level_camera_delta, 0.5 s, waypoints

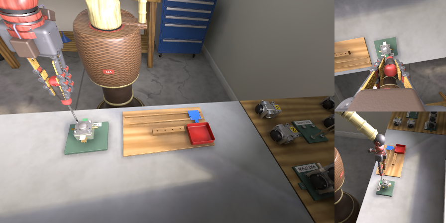R -267 344 329, -2 100 -2, -100 -3 -6, 31. Camera 601, 10 77 63, 99 -13 0

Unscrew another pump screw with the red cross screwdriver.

R496500500500640499491
